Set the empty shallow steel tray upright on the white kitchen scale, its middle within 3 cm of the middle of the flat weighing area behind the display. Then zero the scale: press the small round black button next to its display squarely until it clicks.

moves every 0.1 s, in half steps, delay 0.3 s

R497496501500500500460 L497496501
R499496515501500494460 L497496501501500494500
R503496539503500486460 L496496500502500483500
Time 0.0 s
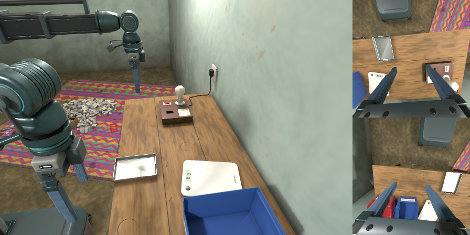C535 R451595315500600501486500599080e427532317 L463595443499600500487500599080e439532438

R503494562502500479463 L489492499503500475500
R506490579502500472500 L487488498504498469500
R506486588504500469500 L489482499503498466500
R506482589505500467500 L489478499504500464500
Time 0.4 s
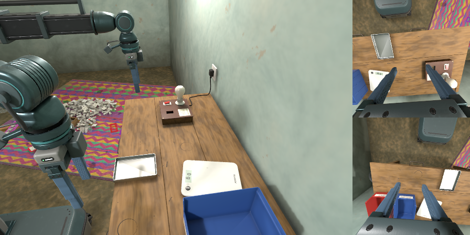C535 R452595323509600502486500599045e421532323 L463595443510600502487500599080e431532437

R508478588505500467500 L490472497504500464500
R508474588504500469500 L488468497504498464500
R506470588504500469500 L489462499504498464500
R506466588504500469500 L489458499506498465500
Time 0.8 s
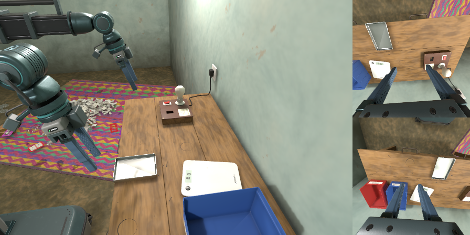C535 R454592340530595504487500599037e411532334 L461592442532594505486500599080e418532435

R505462585504498469500 L487454498506498465500
R506460583504498469500 L487450498504500464500
R505460578505500471500 L487448498505500467500
R504462571505500476500 L489452499503498470500
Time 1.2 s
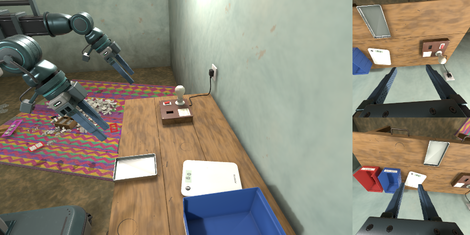C535 R455585362554584507487501599037e398532351 L459583442559580510484500599080e397532431

R504468555503500479500 L492460498502500477500
R504476538503500486500 L495468497503500484500
R501486521502500492500 L496480498503500490500
R498492508 L496490498500500496500
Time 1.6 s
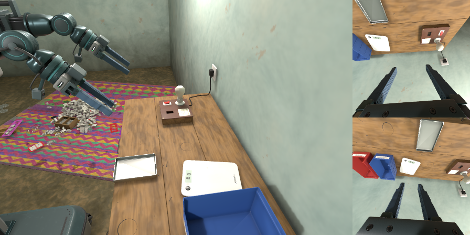C535 R456578376567573509487500599037e392532360 L457574442574567512484500599080e387532430

hold
hold
hold
hold
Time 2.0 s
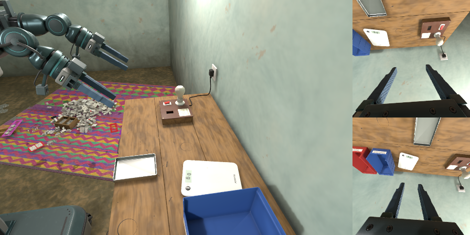C535 R457576380571570509487500599037e389532364 L456571441578562512484500599080e382532429

hold
R497498496
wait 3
R498498499 L498498499
R498504499e500508500 L498504499e498508499
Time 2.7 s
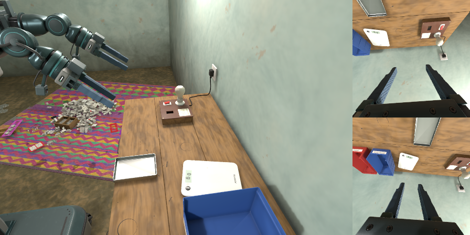C535 R457576379571570509487500599037e389532363 L456571441578562512484500599080e382532429

R498514499e500518500 L498514499e498518499
R498522499e500526500 L498522499e498526499
R498530499e500532500 L498530499e498532499
R497536501e500538500 L498536499e500538500
R497544501e502542501 L498544499e502542501
R498550499e504542500 L498550499e504542500
